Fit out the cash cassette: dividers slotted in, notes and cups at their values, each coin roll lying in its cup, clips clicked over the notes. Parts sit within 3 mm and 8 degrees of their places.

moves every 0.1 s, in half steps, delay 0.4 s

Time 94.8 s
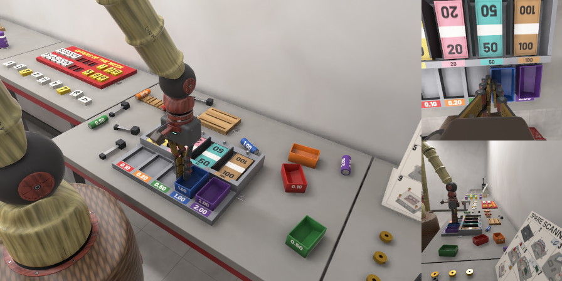C536 R486647410503600499582497443002e438494370

hold
hold
hold
hold
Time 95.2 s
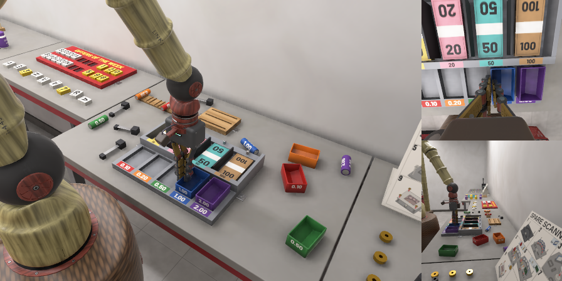C536 R487648410500600499582500443002e440494371

hold
hold
hold
hold
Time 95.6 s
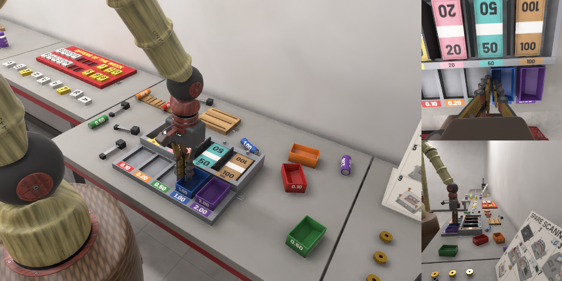C536 R487648411499600499582500443009e440494371

hold
R498496496
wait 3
R500480496
R500460496500500500503
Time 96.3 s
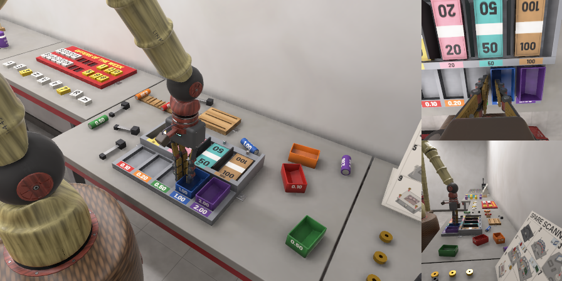C536 R487648410499600499582500443016e440494371

R504430494502500500503
R517412489502502500503
R552430468502504500503
R588464449500506500500
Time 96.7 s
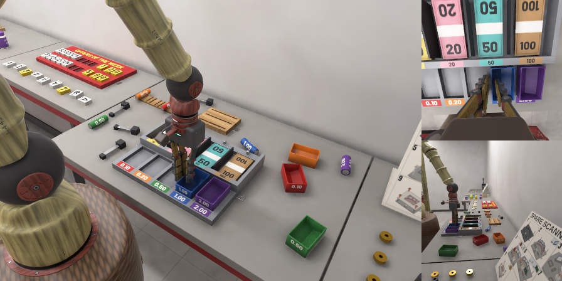C536 R487648410499600499582500443016e439494370

R610488438498508500500
R613498433498508500500
R611500432498508498500
R609498432498508498500
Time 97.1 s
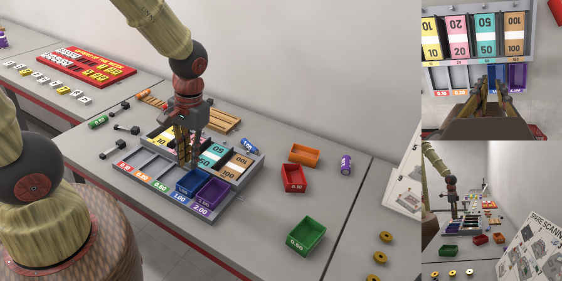C536 R491632407500600501581501442019e432490362

R611498434498510498500
R613500433498510498500
R613502433498508496500
R609504434498508496500
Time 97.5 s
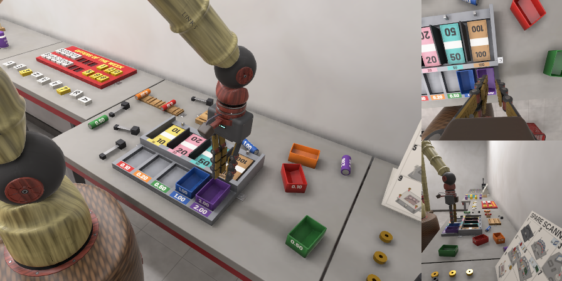C536 R515631395499600501578502437019e444491364

R600516438498508498500
R584530448500506498500
R552540468
R519536487498502496500
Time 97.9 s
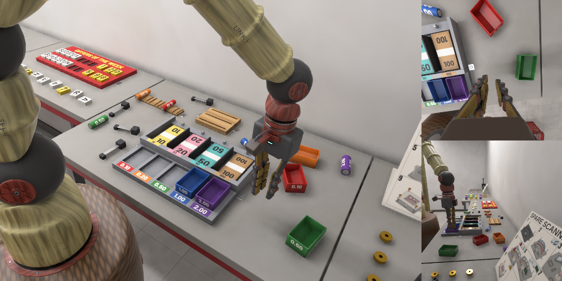C536 R535631383498600501574502433019e460496363

R500520496
R496506500
hold
hold
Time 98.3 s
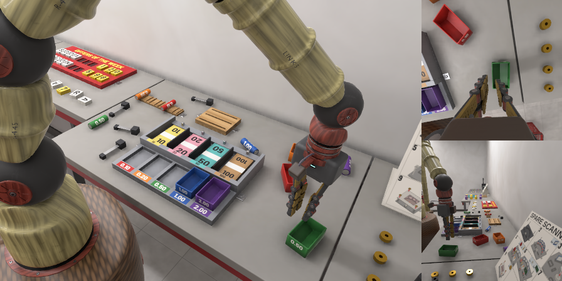C536 R556637371498600501571502429019e475502360

hold
hold
R498496502
hold
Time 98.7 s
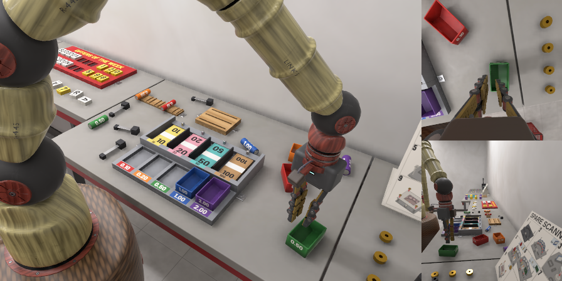C536 R556640370500600500570500429019e476504360

hold
hold
R496508504
R496520506
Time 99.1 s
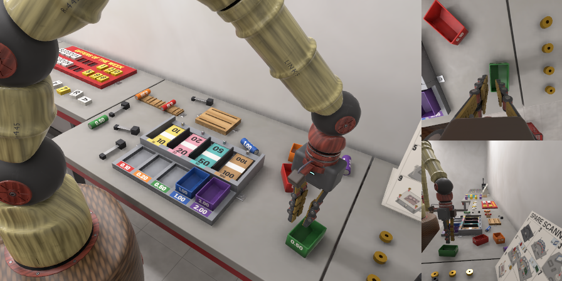C536 R556640371500600500570500429019e476504361

R498534506
R500540504500500500481
R498534502
R498520500
R498506498
